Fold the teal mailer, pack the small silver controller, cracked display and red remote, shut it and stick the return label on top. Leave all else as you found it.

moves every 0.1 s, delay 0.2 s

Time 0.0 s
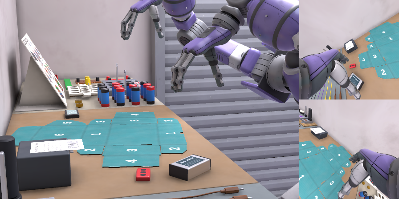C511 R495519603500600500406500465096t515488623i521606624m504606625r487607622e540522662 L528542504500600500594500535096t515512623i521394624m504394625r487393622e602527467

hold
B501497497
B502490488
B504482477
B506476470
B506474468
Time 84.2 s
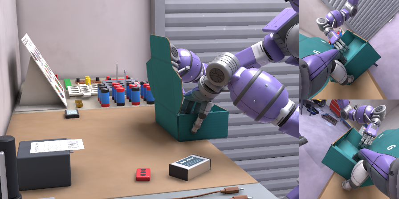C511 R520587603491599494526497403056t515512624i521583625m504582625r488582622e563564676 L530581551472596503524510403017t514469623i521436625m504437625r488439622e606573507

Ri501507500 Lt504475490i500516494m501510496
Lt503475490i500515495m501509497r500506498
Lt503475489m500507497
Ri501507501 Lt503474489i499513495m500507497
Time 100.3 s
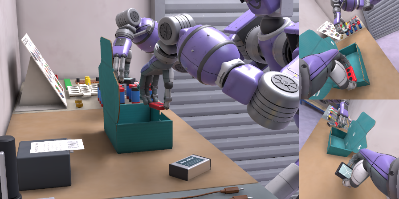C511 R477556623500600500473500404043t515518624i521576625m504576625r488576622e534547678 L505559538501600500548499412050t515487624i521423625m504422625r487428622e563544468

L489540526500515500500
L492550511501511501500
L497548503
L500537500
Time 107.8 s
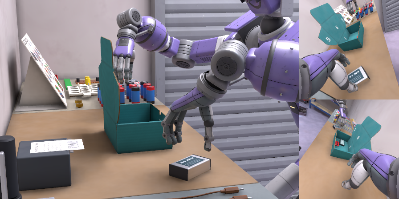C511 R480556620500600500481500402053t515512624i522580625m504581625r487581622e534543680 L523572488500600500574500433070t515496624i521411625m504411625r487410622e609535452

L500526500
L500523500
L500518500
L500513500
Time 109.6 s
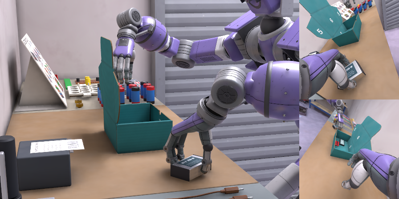C511 R480556620500600500481500402053t515512624i522580625m504581625r487581622e534543680 L523586488500600500574500433049t516485624i521421625m504421625r487422622e611537452

Lt500486498
hold
Li500509499r500502500
L499493500
L499482500
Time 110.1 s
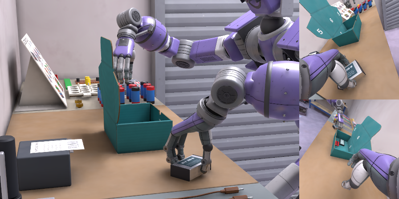C511 R480556620500600500481500402053t515512624i522580625m504581625r487581622e534543680 L523586488500600500574500433048t516485624i521422625m504422625r488423621e610537452

L499464502
R500500501 L498445506
L493444513
L486459520e469506502
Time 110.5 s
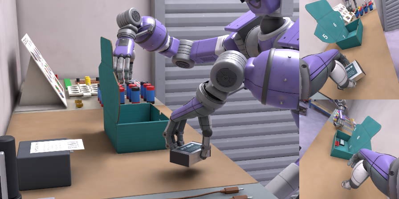C511 R480556620500600500481500402053t515512624i522580625m504581625r487581622e534543680 L522571489500600500574500433048t516485624i521422625m504423625r488423622e608536452

L476476531500499500500e457510506
L466488545e443513513
L464494555500497500500
L468497559500495500500
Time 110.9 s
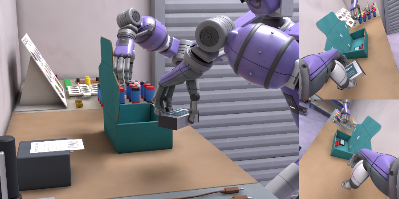C511 R480556620500600500481500402053t515512624i522580625m504581625r487581622e534543680 L515559500500600500575500434048t516485624i521423625m504423625r488423622e596538453

L473499562500491500500
L474500565500486501500
L474501568500481501500
L476502564501477501500
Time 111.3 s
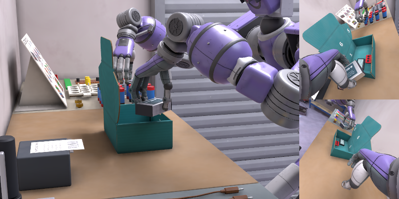C511 R480556620500600500481500402053t515512624i522580625m504581625r487581622e534543680 L499558530501600499583499445048t516485624i521423625m504423625r488423622e563543468

L478503560501474501500
L480504552500472501500
R500500500 L483508539500470501500e471494546
L487514528500466501500e478496541
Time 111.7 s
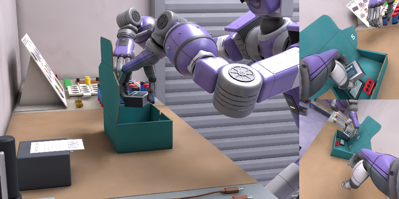C511 R480556620500600500481500402053t515512624i522580625m504581625r487581622e534543680 L489559556501600500598499480048t516485624i521423625m504423625r488423622e543541489

L491524516500470501500e486495529
L494535507500481500500e495504514
L497539501500490500500e501516506
L500542500e505522500
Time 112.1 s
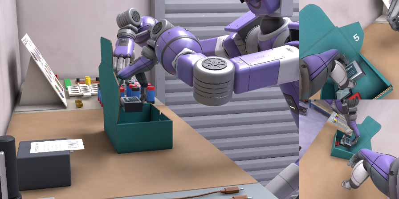C511 R480556620500600500481500402053t515512624i522580625m504581625r487581622e534543680 L484569565500600500598500521048t516485624i521423625m504423625r488423622e536540502

L500534500e505517498
L500523500
L501511500
hold
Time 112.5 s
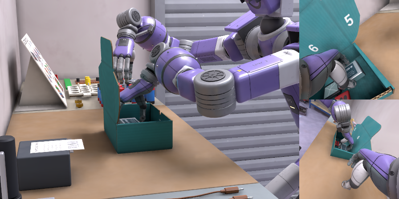C511 R480556620500600500481500402053t515512624i522580625m504581625r487581622e534543680 L484584565500600500597500524048t516485624i521423625m504423625r488423622e538548502

L500500500
hold
L500500500
Lt499493499i500504500m500502500r500501500
Lt499500500i500501500m500501500r500501500
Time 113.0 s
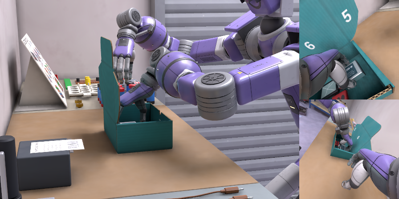C511 R480556620500600500481500402053t515512624i522580625m504581625r487581622e534543680 L484585565500600500597500524048t516485624i521423625m504423625r488423622e538549502

Lt500501500i500499500m500499500r500499500
Lt500501500i500498500m500498500r500498500
Lt500501500i500497500m500497500r500497500
Lt500502500i500497500m500497500r500497500
Lt500503500r500497500
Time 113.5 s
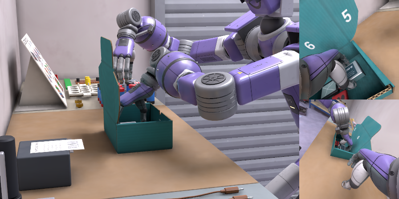C511 R480556620500600500481500402053t515512624i522580625m504581625r487581622e534543680 L484585565500600500597500524052t515487624i521420625m504420625r488421622e538549502

Lm500498500r500497500
Lt500501500i500499500r500497500
hold
L500495500r500499500
L501486500
L501471500
